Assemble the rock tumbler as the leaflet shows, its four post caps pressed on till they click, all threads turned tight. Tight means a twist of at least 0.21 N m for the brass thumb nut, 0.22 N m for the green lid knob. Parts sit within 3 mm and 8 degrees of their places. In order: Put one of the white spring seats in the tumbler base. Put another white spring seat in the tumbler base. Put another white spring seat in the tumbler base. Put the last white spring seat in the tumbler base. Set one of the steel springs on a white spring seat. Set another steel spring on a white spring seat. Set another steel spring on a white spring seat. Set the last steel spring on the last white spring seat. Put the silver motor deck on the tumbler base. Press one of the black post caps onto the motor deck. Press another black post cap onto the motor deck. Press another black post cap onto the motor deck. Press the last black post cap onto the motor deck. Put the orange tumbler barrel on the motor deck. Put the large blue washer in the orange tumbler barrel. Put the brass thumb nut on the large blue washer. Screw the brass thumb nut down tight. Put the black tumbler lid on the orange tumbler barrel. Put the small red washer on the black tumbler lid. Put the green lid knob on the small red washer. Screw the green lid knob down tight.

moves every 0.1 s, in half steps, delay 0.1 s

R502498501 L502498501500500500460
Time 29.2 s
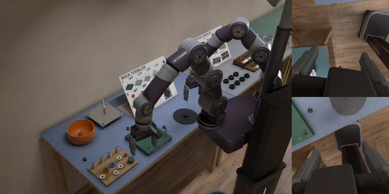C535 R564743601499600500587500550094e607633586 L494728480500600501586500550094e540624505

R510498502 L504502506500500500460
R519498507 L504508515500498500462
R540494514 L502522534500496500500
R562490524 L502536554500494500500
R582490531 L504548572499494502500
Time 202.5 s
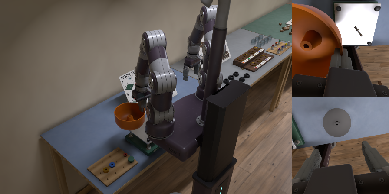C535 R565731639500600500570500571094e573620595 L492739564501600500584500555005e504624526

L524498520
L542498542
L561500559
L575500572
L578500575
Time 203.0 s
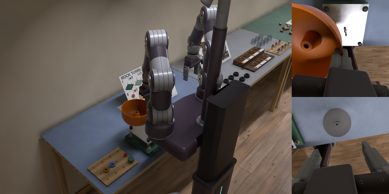C535 R565731638500600500570500571094e573620595 L503740574500600499583501555005e507625532

L570500568
L557504553
L534518531
L514536513
L504552502
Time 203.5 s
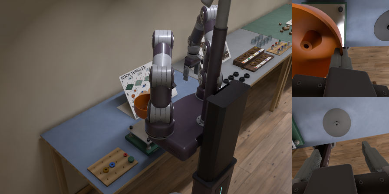C535 R565731639500600500570500571094e573620595 L517744588500600500584500555005e514632545

L501562498
L499566497
L499564497
L499556497
L499546497
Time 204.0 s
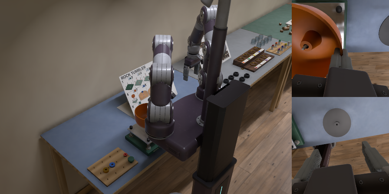C535 R565731639500600500570500571094e573620595 L517762588500600500584500555005e515642555

L499538497
L501536498
L501528498
L501520498500500500521
L499510497
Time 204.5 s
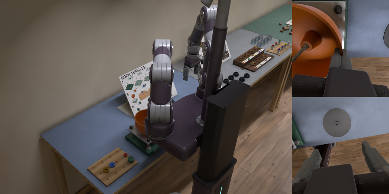C535 R565731639500600500570500571094e573620595 L517771588500600500584500555022e515649560

hold
L499498497
hold
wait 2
L501484498
L499468497
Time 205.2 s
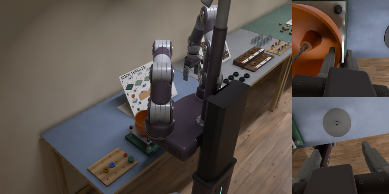C535 R565731639500600500570500571094e573620595 L517770588500600500584500555026e515648560

L499440497500496500500
L498418495500494500500
L495406491500492500500
L491410487500490500500
L483436484498490499500
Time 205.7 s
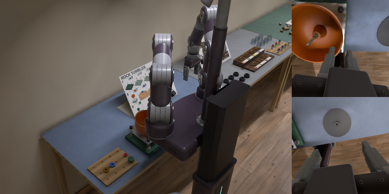C535 R565731639500600500570500571094e573620595 L517752587500600500581499559026e514637551

L479468479497490501515
L475488473497484501500
L471500471500478500500
L458512458500472500500
L443522443500470500500
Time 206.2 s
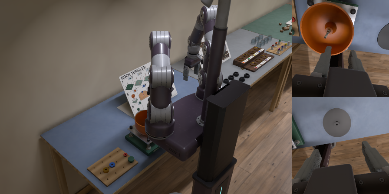C535 R565731639500600500570500571094e573620595 L509747580501600500569500572041e510631542

L431526431500466500500
L423530423499462502500
L420532421499460502500
L421532422499460502500
L420532421499460502500
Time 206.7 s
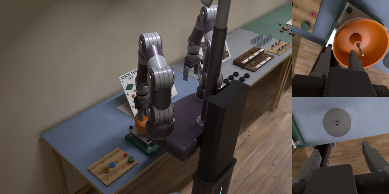C535 R565731639500600500570500571094e573620595 L491754563501600500544499590041e501631538

L421532422499462502500
L420532421499462502500
L420532419499460502500
L422530425499462502500
L429530430499464502500
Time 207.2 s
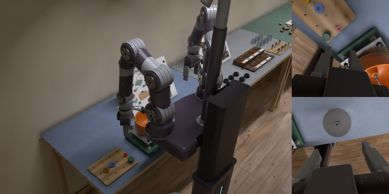C535 R565731639500600500570500571094e573620595 L469763541502600500506499600041e480638531

L440528439498464504500
L456526453498466504500
L469522468499472502500
L478520477499480502500
L474534475499484502500
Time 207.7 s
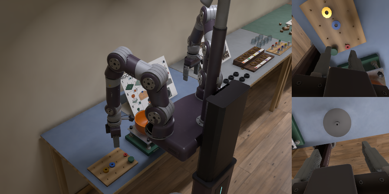C535 R565731638500600500570500571094e573620595 L458770531501600500481500598041e470643525

Re500502500 L471554471500488500500e458552485
Re500500500 L472574474500486500500e465574484
Re500498500 L481582480502486501500e475582488
Re499496502 L492566490501488503500e485566495
Re499496502 L500542496501492503500e494542499
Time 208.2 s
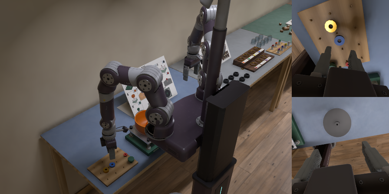C535 R565731638500600500570500571094e573620595 L452787525501600500468500595041e462658522

L503520499e497520503
Le501506503
hold
L500498500500500500500
Le500500500
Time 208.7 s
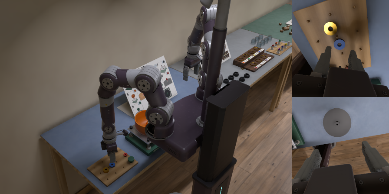C535 R565731638500600500570500571094e573620596 L452790525500600500465500594041e460663522

hold
hold
hold
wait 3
L502500501
hold
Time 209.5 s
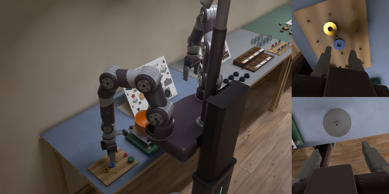C535 R565731638500600500570500571094e573620595 L452791525501600500466500594041e461663522

hold
hold
L502510496
L502524496
L501542494
L501550494
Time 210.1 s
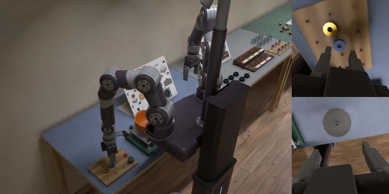C535 R565731638500600500570500571094e573620595 L452794525501600500465500594041e460669522

L500540496
L501526498
hold
L502502501
L500498500
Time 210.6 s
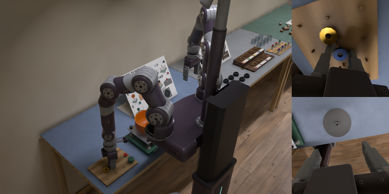C535 R565731638500600500570500571094e573620595 L452802524501600500466500594041e460675521

L501498498500500500484
hold
hold
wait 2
L502500501500500500494
hold
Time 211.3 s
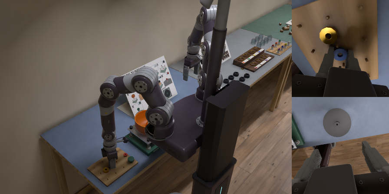C535 R565731638500600500570500571094e573620595 L452802524501600500466500594029e460675521

hold
L501498498
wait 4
L501500498
hold
L501494498e507496499
L501482498e514486498
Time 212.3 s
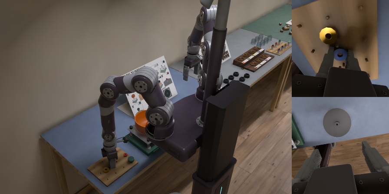C535 R565731638500600500570500571094e573620595 L452802524501600500466500594029e461675521

Re500500500 L501462498e520466496
Re498500499 L503436499e530444492
Re500502500 L506416501e542426491
L513406510498500499500
L528408526
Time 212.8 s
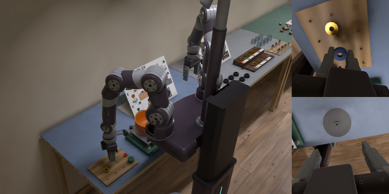C535 R565731638500600500570500571094e573620595 L453785526500600500466500594029e470659519

L544424547
Re500502500 L559440563e553444533
Re500502500 L570450572501502498500e547452541
Re500502500 L570454576e547456541
Re500502500 L572454577e550460540
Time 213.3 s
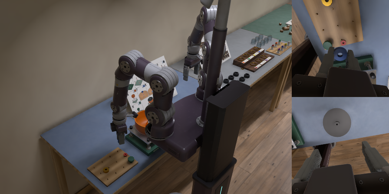C535 R565731639500600500570500571094e573620595 L466770540499600499466501594029e481647526

Re500502500 L573454576e550462534
L575454576501502498500
L573456576
L573456576
L570454576
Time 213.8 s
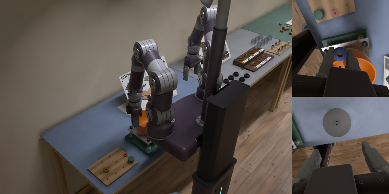C535 R565731639500600500570500571094e573621595 L486757562499600499467501594029e499636534

L568456573502502496500
L562462566
L550478549
L533496533
L518512517
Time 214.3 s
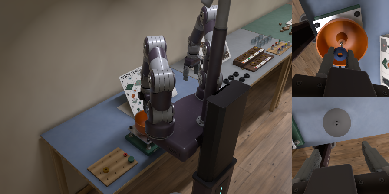C535 R565731639500600500570500571094e573621595 L500750577500600499468501595029e506634538

L508518506
L502512501
hold
hold
hold
hold
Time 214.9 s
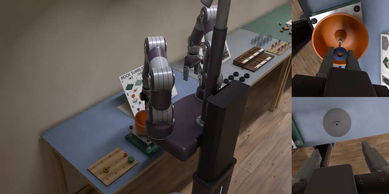C535 R565731639500600500570500571094e573621595 L501752578501600499468501595029e506636540

hold
L499498497
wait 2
L502508496
L503520497
L503532499
L500538500
L499546497
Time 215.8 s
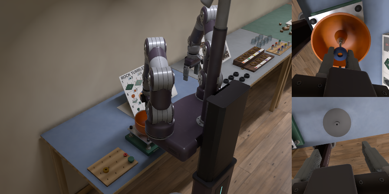C535 R565731639500600500570500571094e573621595 L501757578501600499468501595029e506640544

L499550497
L501540498
L501526498
L501516498
L499510497
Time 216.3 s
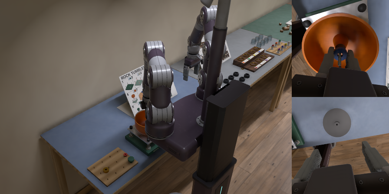C535 R565731639500600500570500571094e573620595 L501768578500600499468501595029e505646550

L501508498
hold
L501506498
hold
hold
hold
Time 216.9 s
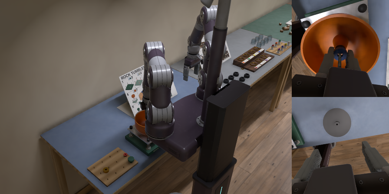C535 R565731638500600500570500571094e573621595 L501768578500600499468501595029e505646550

L501504498
hold
L499502497
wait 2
L501500498
L501500498
L501502498
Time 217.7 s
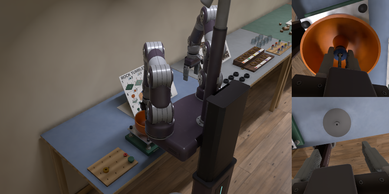C535 R565731639500600500570500571094e573621595 L501768577500600499468501595029e505647550

L501502498
L501504498501502498500
hold
L501502498503500499500
L501502498
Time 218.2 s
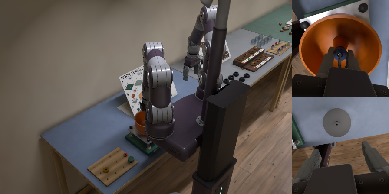C535 R565731639500600500570500571094e573621595 L501769577501600500469500595029e504647550

L501504498
L501504498501500498500
L501504498
hold
L501502498503500499500
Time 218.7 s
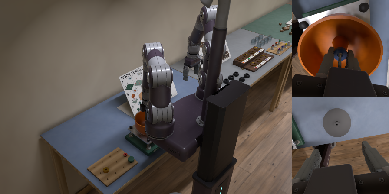C535 R565731639500600500570500571094e573621595 L501771577502600501468500595029e504648551

L501502498
L501504498
hold
L501504498501500498500
hold
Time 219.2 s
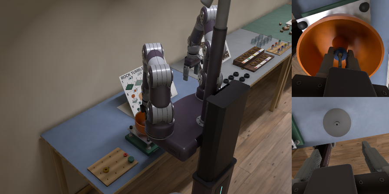C535 R565731639500600500570500571094e573620595 L501772577503600502468499595029e504649551

L501504498503500499500
hold
hold
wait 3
L501498498
hold
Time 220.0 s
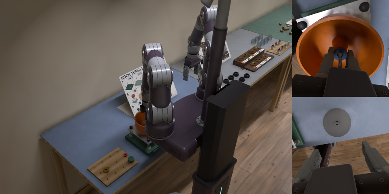C535 R565731639500600500570500571094e573621595 L501772577503600503468498595029e504649551

hold
hold
hold
L501500498500500500513
hold
hold
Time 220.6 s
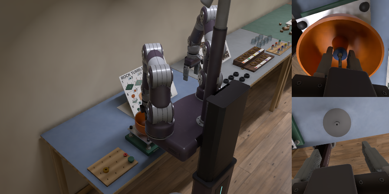C535 R565731639500600500570500571094e573621595 L501772577503600503468498595042e504649551

L498498499
hold
hold
hold
L502486496
L502468496
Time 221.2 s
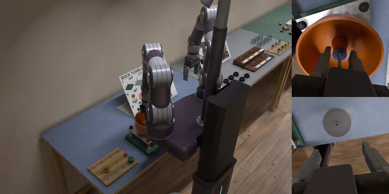C535 R565731639500600500570500571094e573621595 L501771578503600503468498595042e504648550

L500442496
L499420497
L498416495500498500500
L496428494499496502500
L489456486497494501500
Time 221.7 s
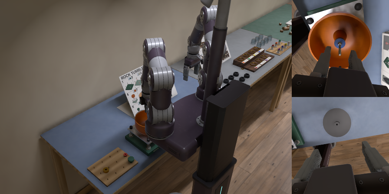C535 R565731639500600500570500571094e573621595 L501756577503600503468498595042e505638541

L478486472498494499500
L460514453498492499500
L445532437497490501500
L437540427499490502500e460512495
L431542420499488502500e452516495
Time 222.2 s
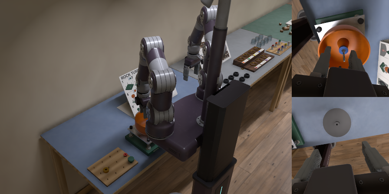C535 R565731639500600500570500571094e573621595 L493754569503600502461499592042e501635535

L429544419499488502500e444520492
L431544420499488502500
L429544419498488504500
L429544419497488503500
L430544417497488503500
